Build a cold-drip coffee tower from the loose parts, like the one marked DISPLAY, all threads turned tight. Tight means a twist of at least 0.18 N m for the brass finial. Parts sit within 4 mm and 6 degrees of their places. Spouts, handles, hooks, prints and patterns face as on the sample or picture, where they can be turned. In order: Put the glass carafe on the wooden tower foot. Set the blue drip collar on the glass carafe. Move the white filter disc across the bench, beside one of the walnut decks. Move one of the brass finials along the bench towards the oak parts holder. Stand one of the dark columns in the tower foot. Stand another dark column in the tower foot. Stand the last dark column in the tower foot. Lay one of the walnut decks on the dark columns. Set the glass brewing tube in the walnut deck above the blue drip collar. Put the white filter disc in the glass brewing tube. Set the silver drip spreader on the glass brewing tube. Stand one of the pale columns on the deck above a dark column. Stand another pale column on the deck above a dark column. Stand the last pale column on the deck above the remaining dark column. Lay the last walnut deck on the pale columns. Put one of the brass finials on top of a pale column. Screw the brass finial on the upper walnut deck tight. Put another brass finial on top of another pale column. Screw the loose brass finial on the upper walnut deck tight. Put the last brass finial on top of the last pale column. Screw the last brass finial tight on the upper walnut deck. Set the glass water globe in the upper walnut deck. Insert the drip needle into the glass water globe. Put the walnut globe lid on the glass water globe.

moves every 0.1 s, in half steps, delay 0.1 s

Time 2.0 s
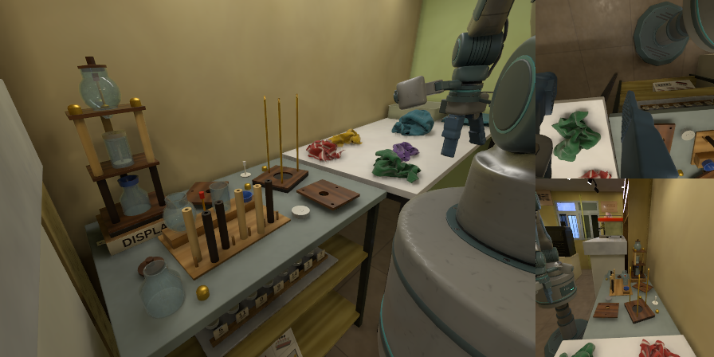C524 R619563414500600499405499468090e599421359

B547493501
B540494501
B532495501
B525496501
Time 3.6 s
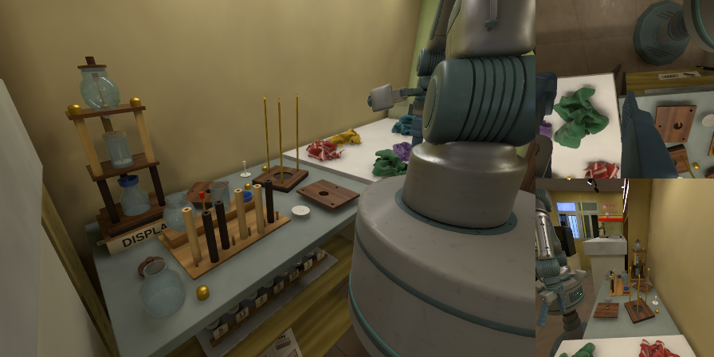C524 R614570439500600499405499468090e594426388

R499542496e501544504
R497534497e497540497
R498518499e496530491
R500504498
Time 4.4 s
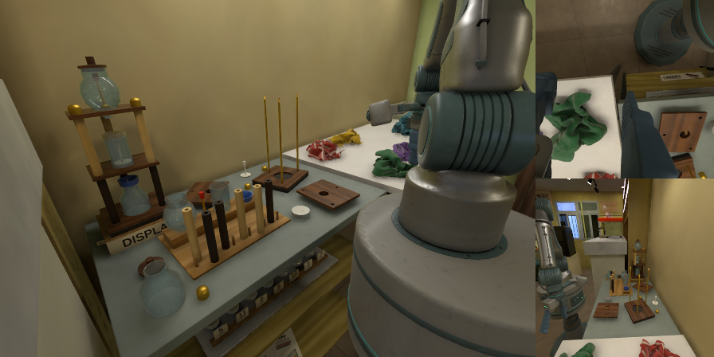C524 R614579439500600499405499468090e593437387

R485498491498496500500
R468496485496492501500
R440494474492484502500
R417494463490476502500
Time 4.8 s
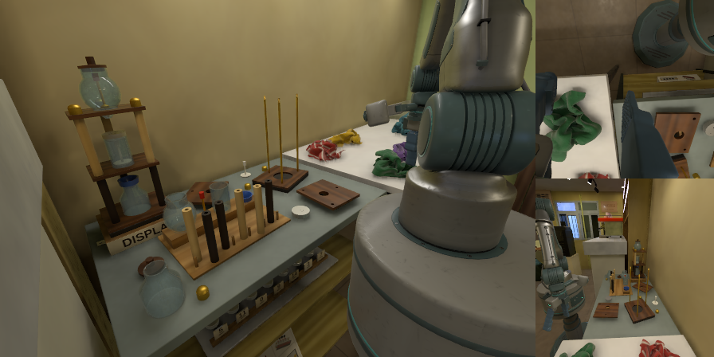C524 R610579437499600497407498464090e592437387

R393492450486468501500
R377490444484464502500
R370490439486464503500
R369490437487462505500
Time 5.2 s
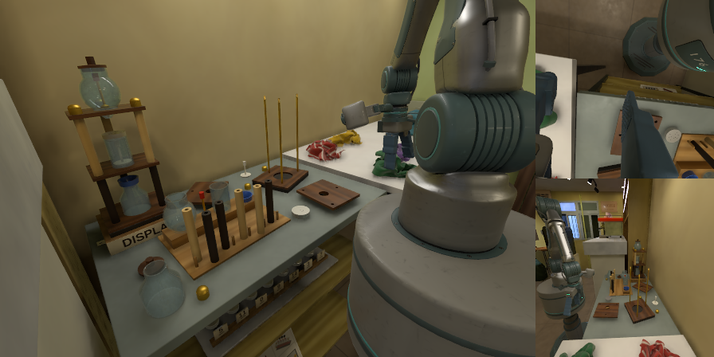C524 R586577427501599487418493443090e582434384

R371490435487462505500
R371488435488462503500
R373488435491462504500
R374488432491462506470
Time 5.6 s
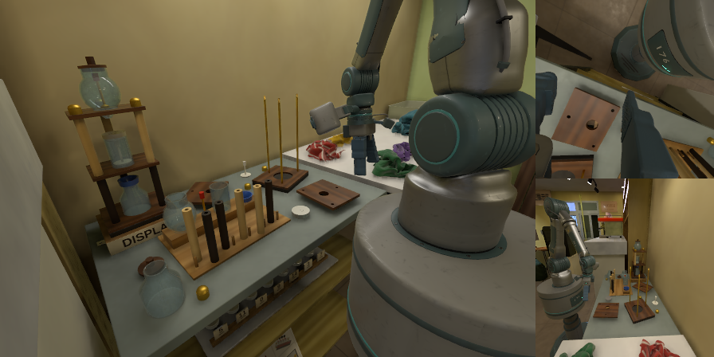C524 R563576415505598480434488426090e570432378

R374488432491462506500
R374488432493462506500
R374488432496462507500
R376486430498462509500
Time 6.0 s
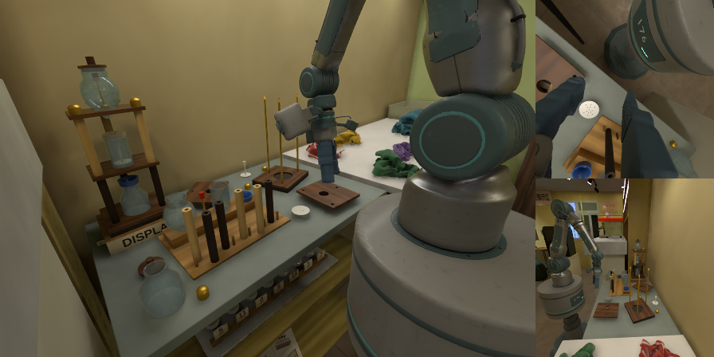C524 R533573400510597478461483409060e559431372

R378486429500462508500
R378488429500464508500
R379490427500464510500
R379490425501464512500
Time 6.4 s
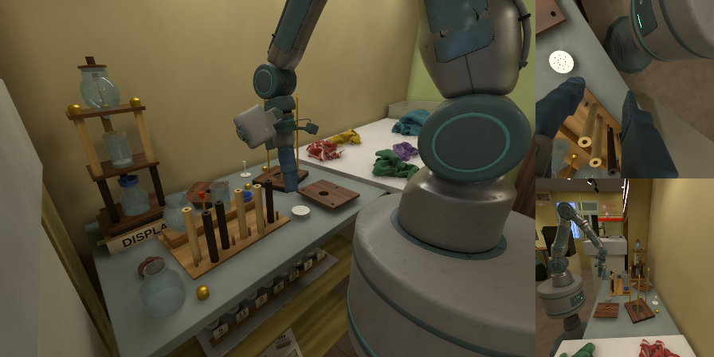C524 R508571385512598482489483402060e548432365

R380490424503466512500
R380492424503466512500
R380496422503466514500
R381500420503466514500
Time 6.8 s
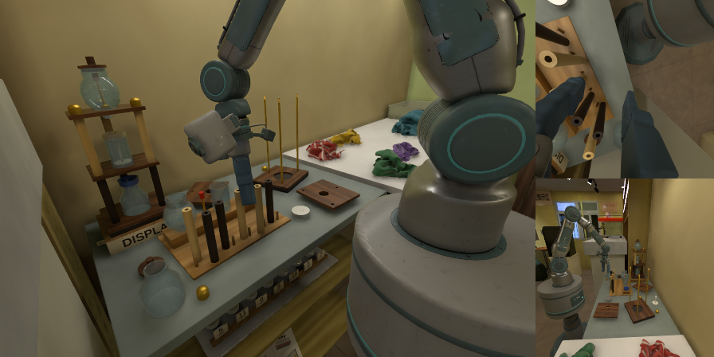C524 R482570369510599488516487402060e538434358

R383504420503466512500
R385510419503466512500
R390520420501466512500
R399528424500468510500
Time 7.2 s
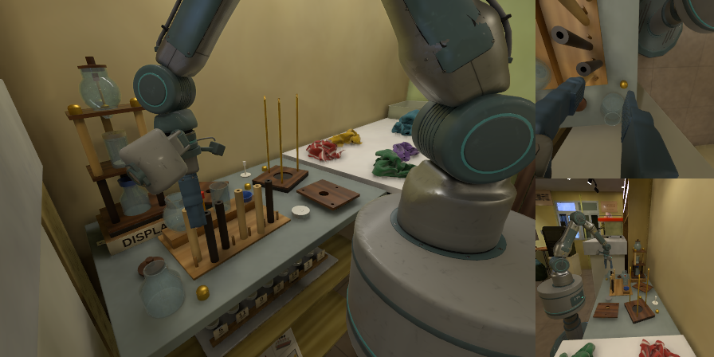C524 R461571355506600493538491408060e524440351

R419534438499472506500
R441538453499476502500
R466532471500482500500
R484520485500488500500
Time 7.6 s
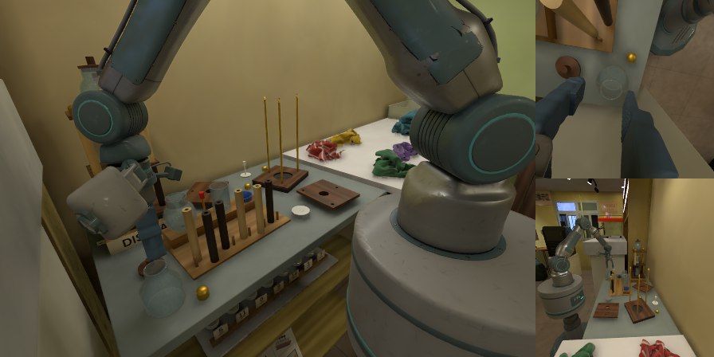C524 R443579341505600494557493418060e511450345

R494508493
hold
hold
hold
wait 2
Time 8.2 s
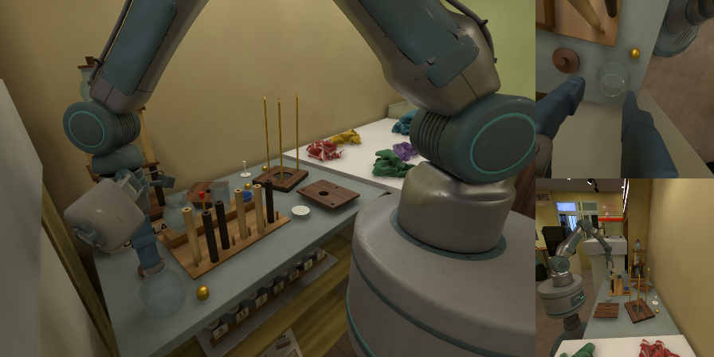C524 R440582339505600494561492421060e507452344

hold
R504496499
hold
R504496499
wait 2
R506506501
R509516502
R509524502
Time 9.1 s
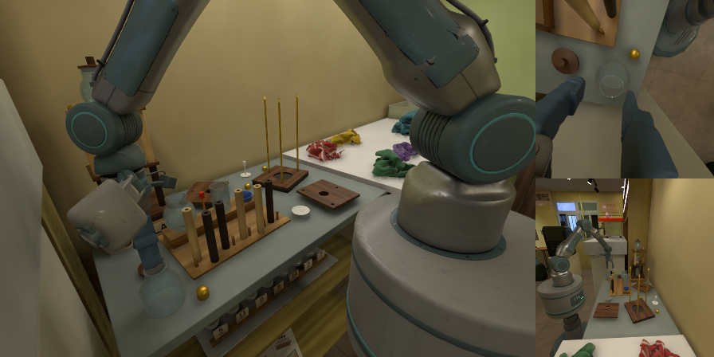C524 R441583340505600494561493421060e507452344

R508528500
R508532498
R505532497
R503524497500498502500
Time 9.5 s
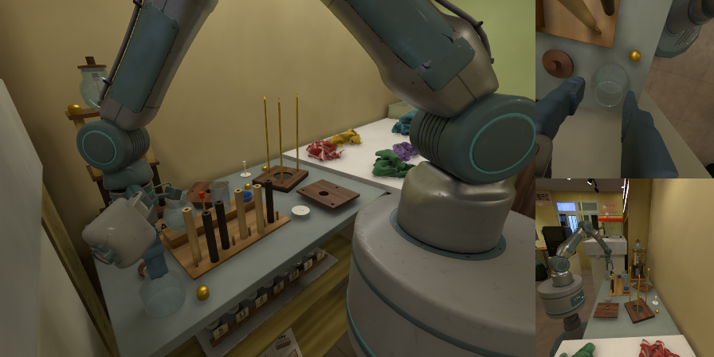C524 R442590340505600494561492421060e505455344

R501514498500498502493
R500506502
hold
R500498502
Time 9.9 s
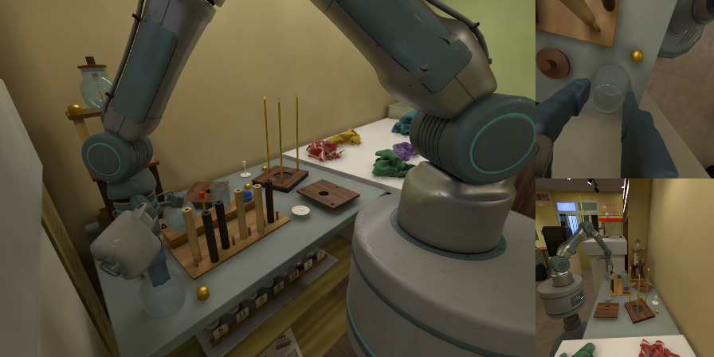C524 R442593340505600495562493422053e503457344

hold
R502496500500500500479
hold
R502498500
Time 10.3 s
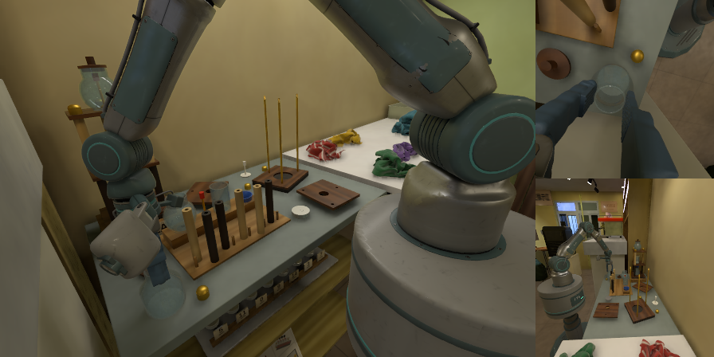C524 R442593340505600495562493422044e503457344

hold
hold
hold
R502478500
R502458501
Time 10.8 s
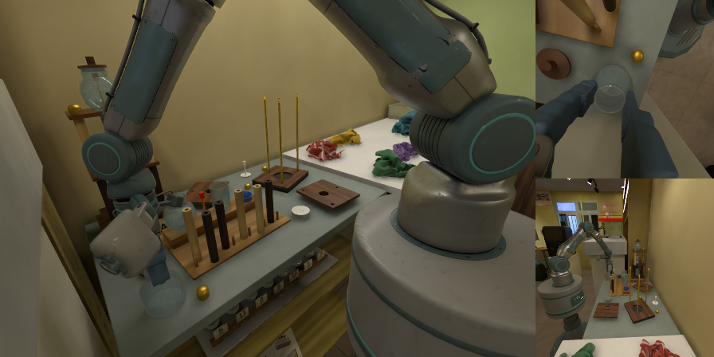C524 R442593340505600494562493422044e503457344

R499440511501506504500
R492430527499510506500
R482418554499514511500
R476410578499516513500
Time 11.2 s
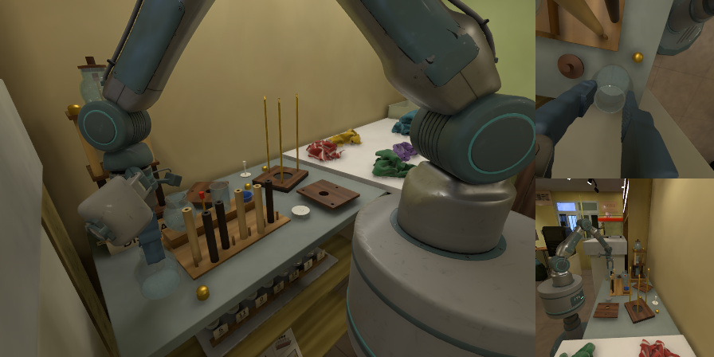C524 R440580344501600494558494419044e509451346

R478408594499518515500
R482412601501518514500
R492420609503518512500
R505428614504520507500
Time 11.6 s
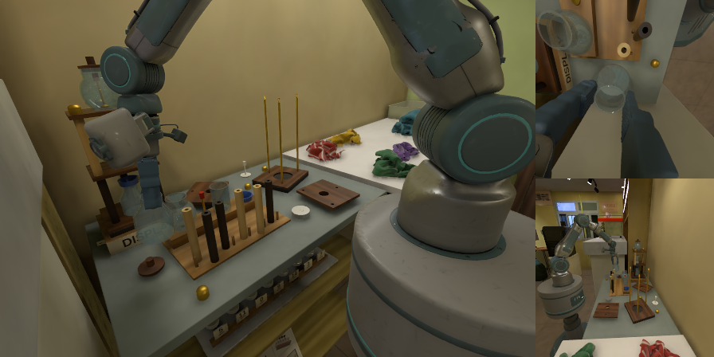C524 R435562365490599494547499412044e518444354

R523442618502522501500
R540452620501522496500
R552464619501522494500
R560472619500524492500
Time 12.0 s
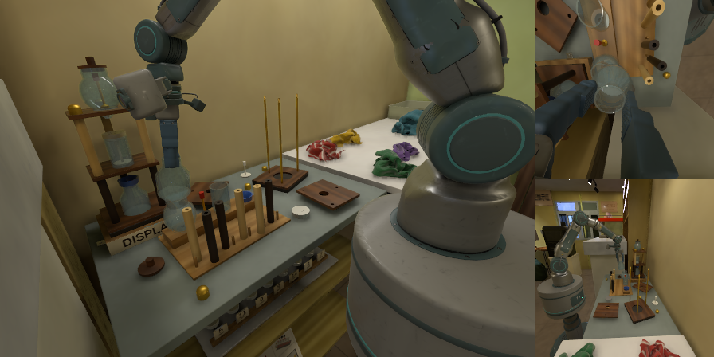C524 R441550390490599495533499406044e526441363

R566478618498526490500
R566482618498524490500
R568488617498524492500
R571490614499524494500
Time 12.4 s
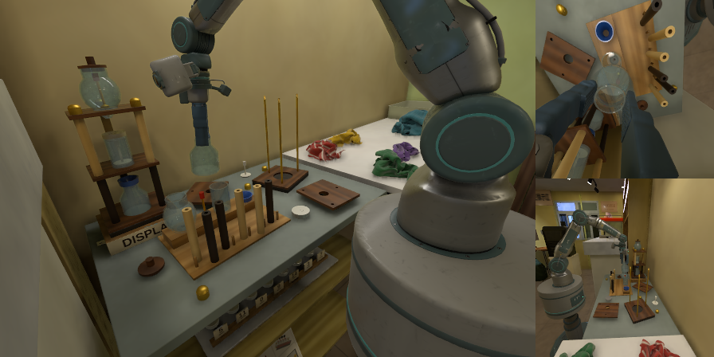C524 R454546416495600494515495401044e530441372

R573492614499526494500
R573492614501526496500
R573494614501526498500
R573494614502524500500
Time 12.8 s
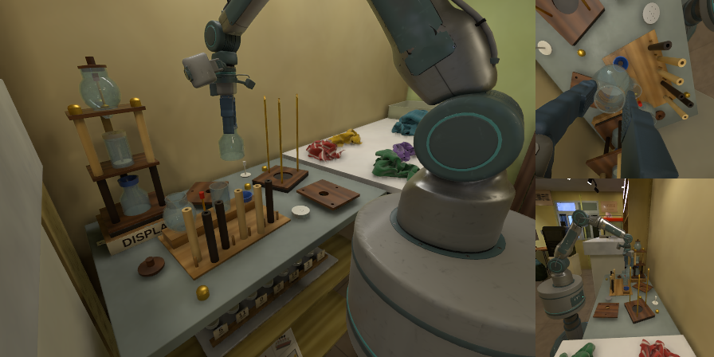C524 R469545441497600493496493400044e534443383

R573496614502526500500
R571500614502526501500
R573510612503528503500
R574522607503532503500
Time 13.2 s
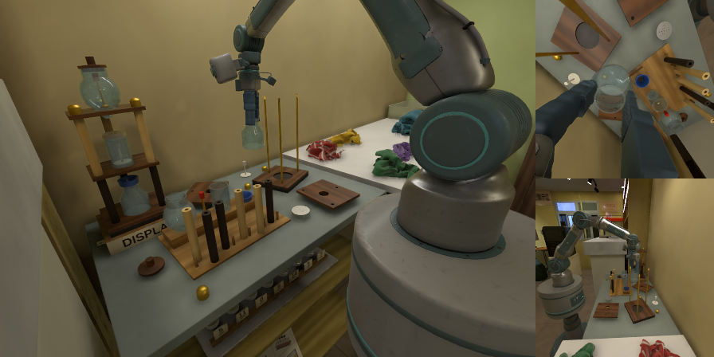C524 R484545465494600494477493403044e539447394

R570542592500536502500
R566566574500538498500
R559592557497538497500
R552606543497536495500
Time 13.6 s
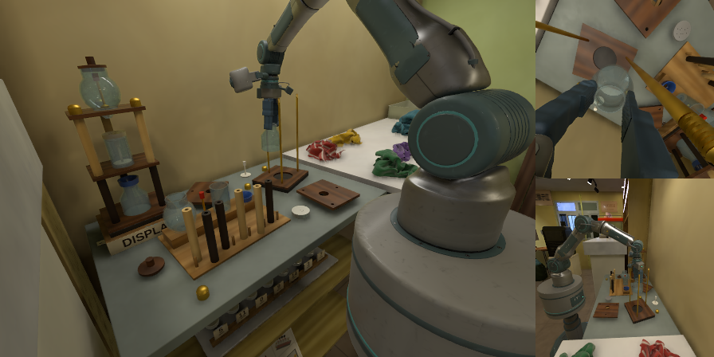C524 R498557484493600495452492413044e543454407

R538604528499528494500
R524590515501522496500
R514566505501516498500
R507544502501510498500
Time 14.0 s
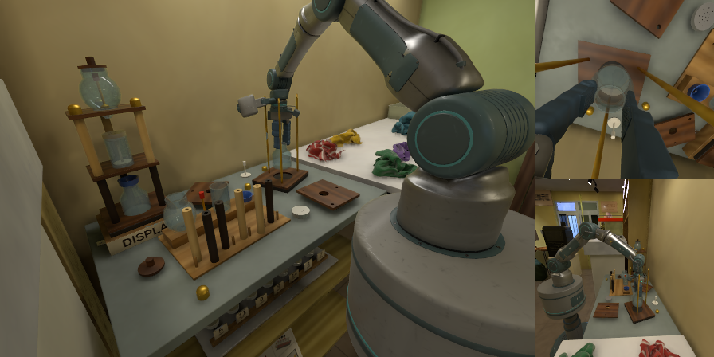C524 R505578490495600494435492424044e543464417

R502524501
R500514500500502500500
hold
hold
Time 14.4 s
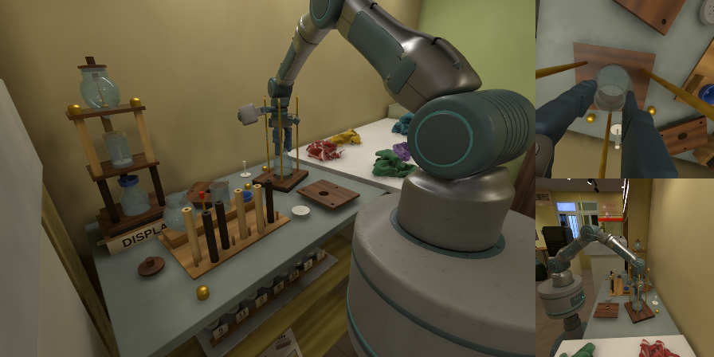C524 R506583490496600494433493427044e542468420

hold
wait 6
R501498498
R500502498
R500506498
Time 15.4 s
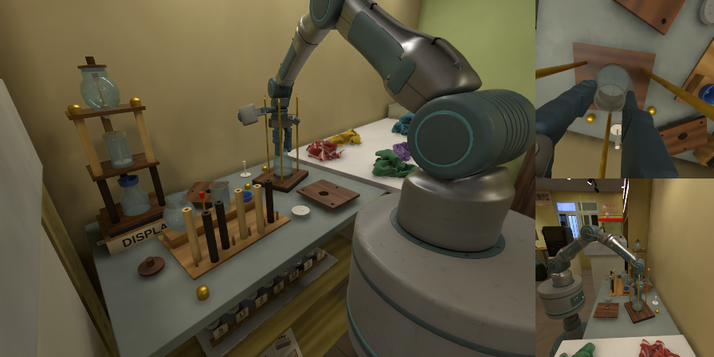C524 R506583490495600494433493426044e542468420

R500506500502500500500
R500506500
R500506498
R500506500
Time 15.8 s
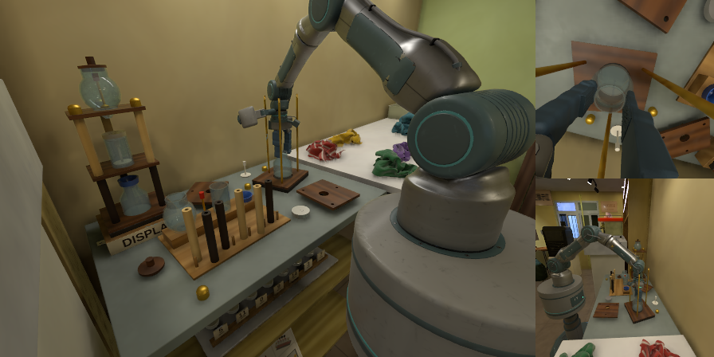C524 R505585491496600495433493426044e542469420

R502506500
R502506500
R501506498
R501506498
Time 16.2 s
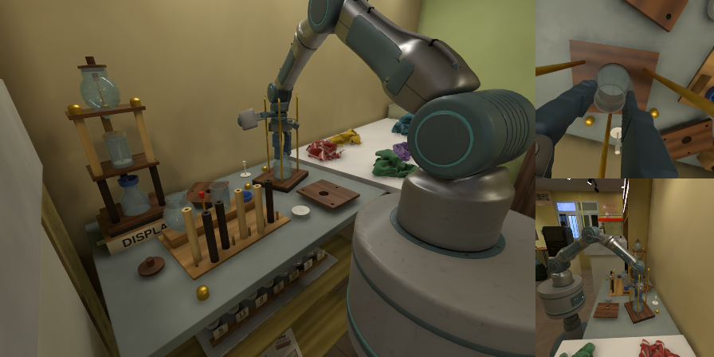C524 R505588491496600495433493426044e542470421

R501506498
R501504498
hold
hold
R501500498500500500512
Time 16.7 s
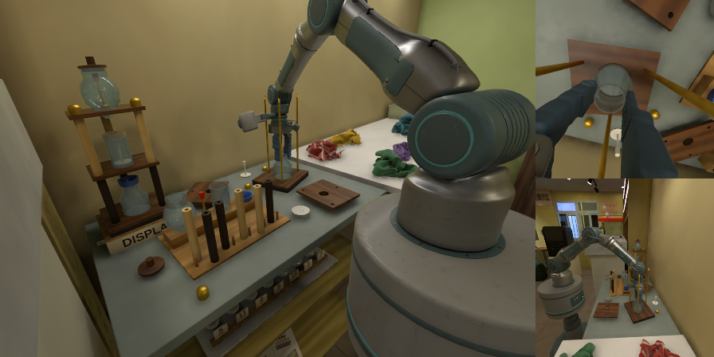C524 R505589491496600495433493426044e541471422

hold
hold
hold
hold
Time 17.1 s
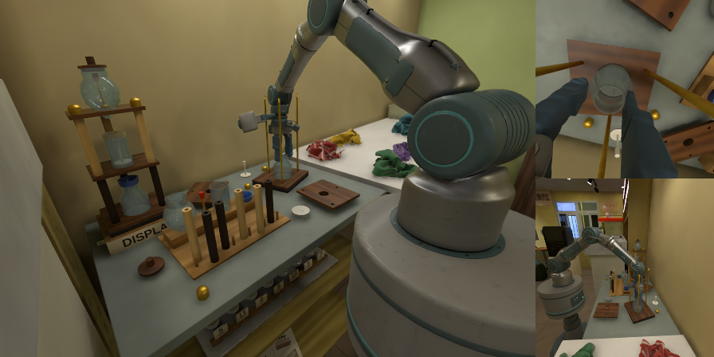C524 R505589491496600495433493426056e541471422

hold
R500486498
R499472496
R501448496
R503428495500496500500
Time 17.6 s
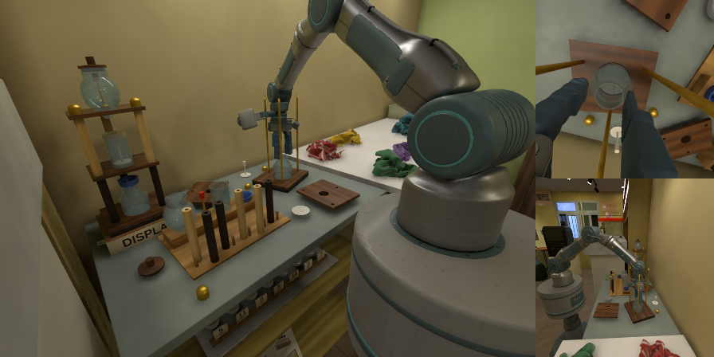C524 R505586490496600495433493426056e541470421

R496404491501490498500
R488388478501484494500
R479386466498482492500
R473398457498484490500
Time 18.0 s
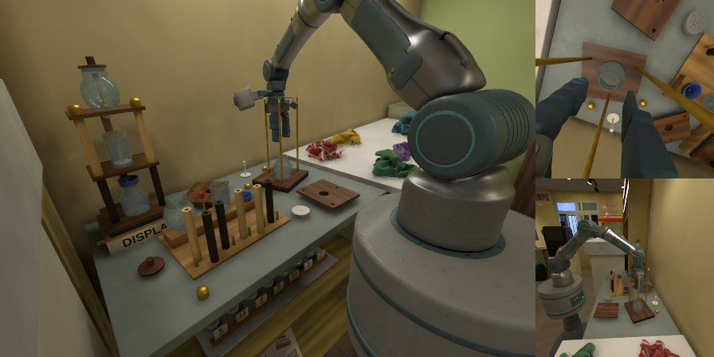C524 R504568488498600496438495422056e543461414

R470428446498486490500
R467460434496488493516
R460498419497488497500
R449526410498488499500
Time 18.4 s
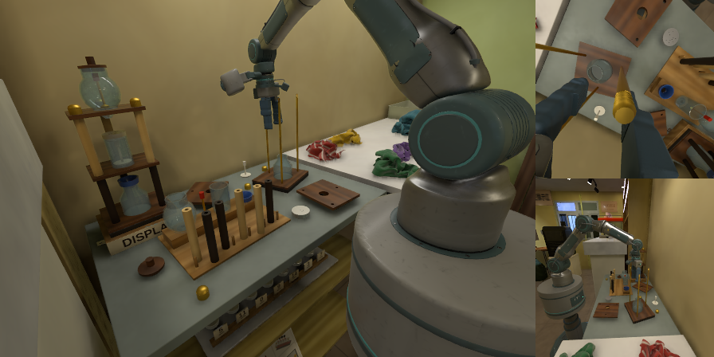C524 R496552476505600494447498415060e540453404

R443552403496488501500
R439570404495490505500
R442582405494490508500
R445586409496490507500
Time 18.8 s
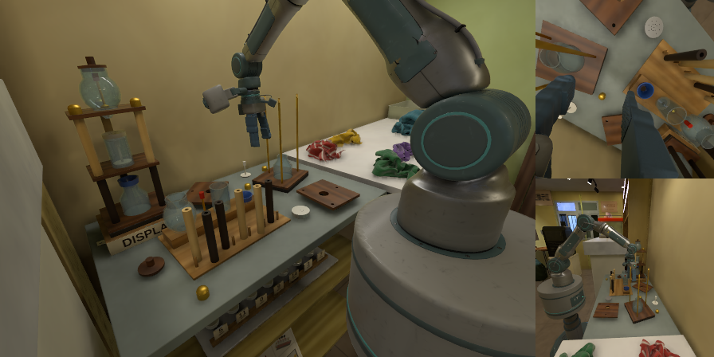C524 R485563458505600493454496411072e534451397

R448586414496492509500
R451582419498492509500
R464572437500494508500
R474560455500496508500
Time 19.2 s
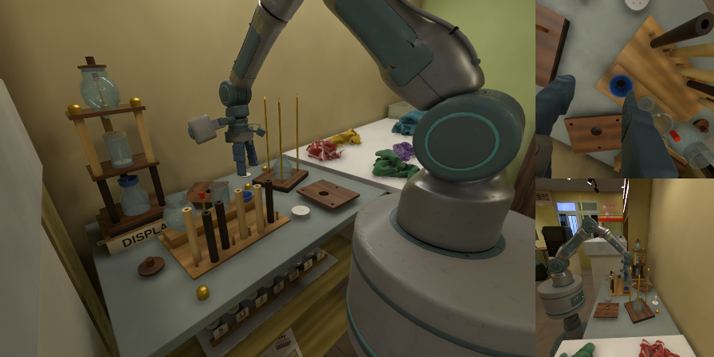C524 R473584438500600491461492408072e525455395

R487542474499498506500
R495526487501498504500
hold
R501500498
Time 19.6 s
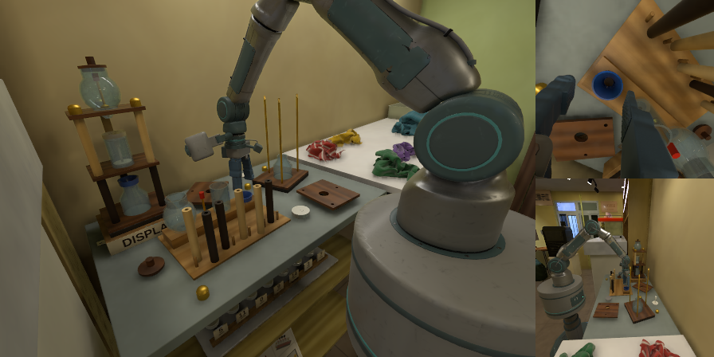C524 R470592433497600491463491408072e521458394

hold
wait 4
R504496501
hold
hold
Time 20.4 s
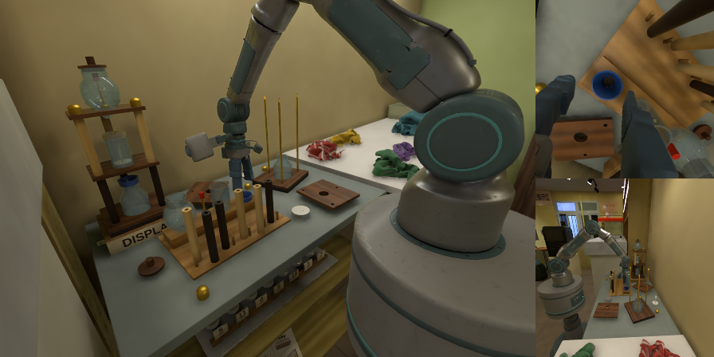C524 R470592433497600491463491408072e521458395

R501498498
hold
R502500500
R502516500
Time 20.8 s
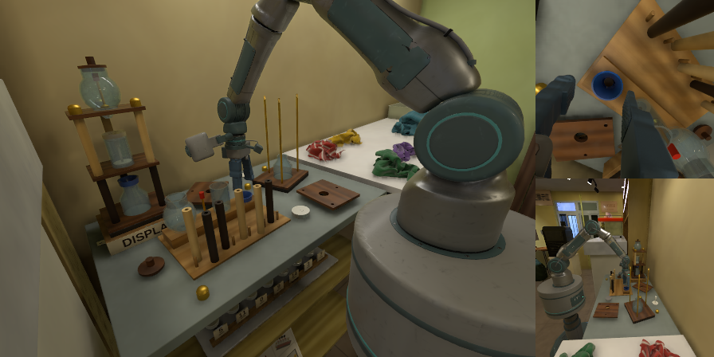C524 R470592433497600491463491408072e521458395

R503532497
R503542495
R501542496
R501534496
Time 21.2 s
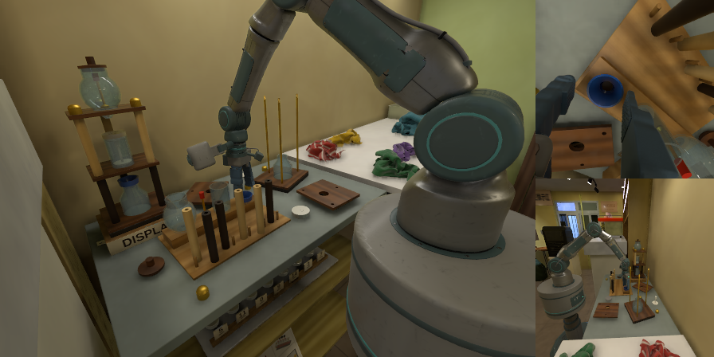C524 R470599433497600491463491408072e519462397

R501520498500500500496
R502508500
R505500503
R505498503
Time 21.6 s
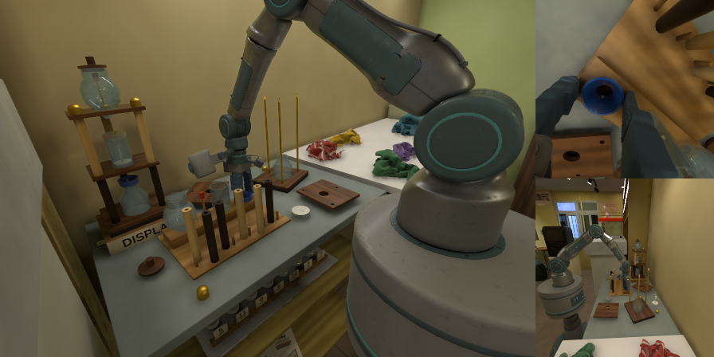C524 R470604432497600491463491408068e516465398

hold
hold
R502496500500500500480
R502496500
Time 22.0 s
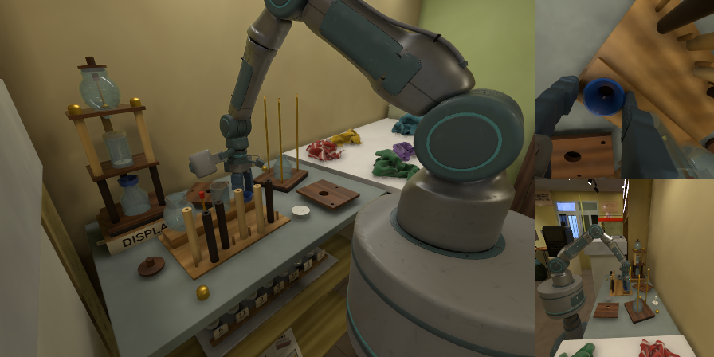C524 R470604433497600491463491408064e517465399

hold
hold
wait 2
R502478500
R502456500
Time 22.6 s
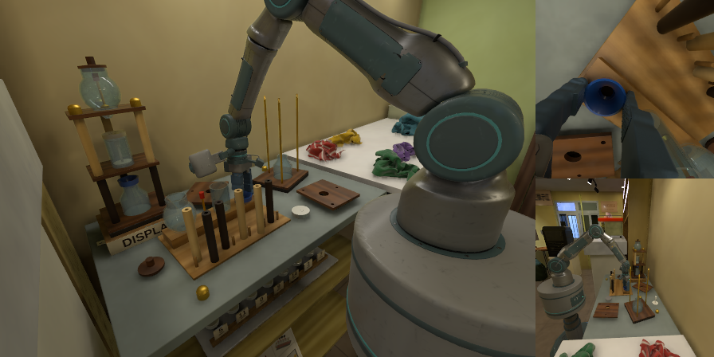C524 R470604433497600491463491408057e517465399

R505440505500502500500
R512432516498504499500
R522416540498506499500
R531402560498506499500
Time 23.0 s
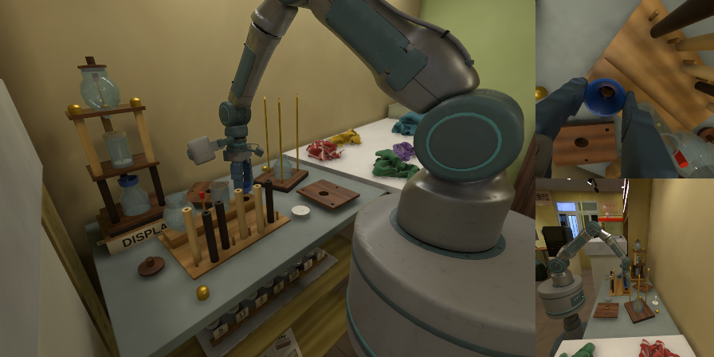C524 R471593434497600491461490408057e521459396

R539396575500508498500
R543396582501510498500
R546398586503510497500
R551402588505510497500
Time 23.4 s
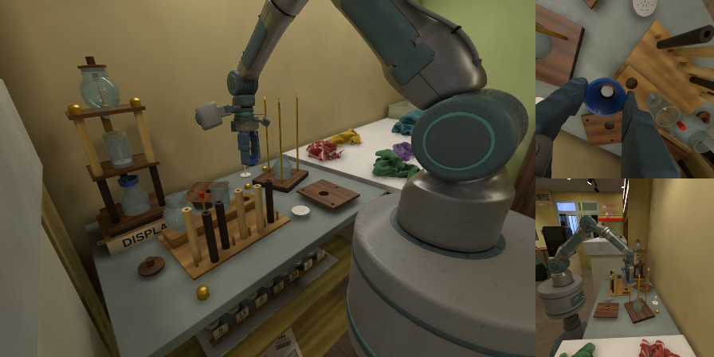C524 R478572450497599490456490411057e531453397

R553410590506510499500
R554420592506510499500
R554448586504508501500
R554480575502510501500
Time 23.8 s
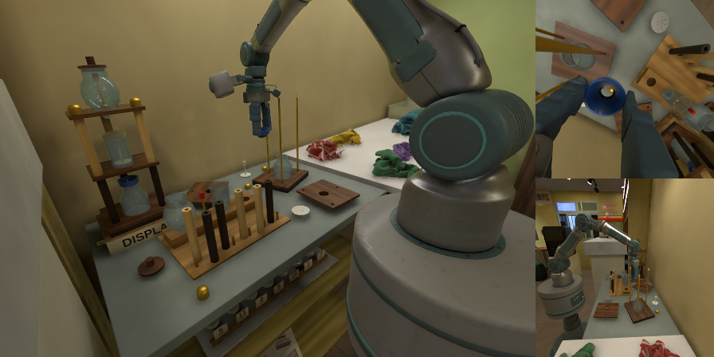C524 R488553469497600494449493414057e539451400

R551518564499512502500
R546548555499514502500
R542580543499516502500
R535596533500518502500
